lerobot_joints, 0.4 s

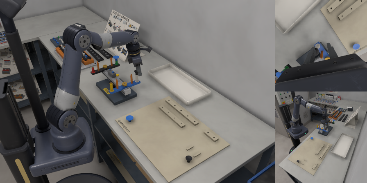R joints -30 30 74 -5 68 37, 509 241 195, 17 2 -98, -9 -100 -3, 41. Torso joints 487. Camera 144 -960 972, 23 77 -59, 95 -30 -3
{"j1.pos": -30.0, "j2.pos": 29.9, "j3.pos": 73.6, "j4.pos": -4.5, "j5.pos": 67.6, "j6.pos": 36.9, "grip.pos": 37, "t1.pos": 486.6}

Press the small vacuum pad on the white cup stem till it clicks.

{"j1.pos": -30.3, "j2.pos": 29.6, "j3.pos": 71.4, "j4.pos": -5.2, "j5.pos": 71.3, "j6.pos": 37.0, "grip.pos": 38, "t1.pos": 485.6}
